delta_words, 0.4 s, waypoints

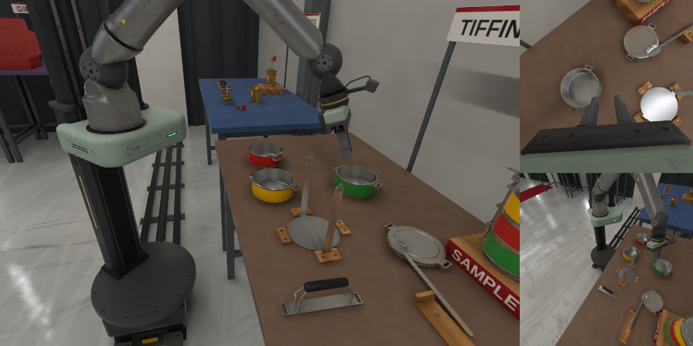R 232 280 634, 37 92 -13, -34 0 -94, 28. Base. Camera 428, 2 48 87, 100 -4 0

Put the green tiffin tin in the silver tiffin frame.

R right 54 down 107 away 3 ccw 10 open 2 B500500500
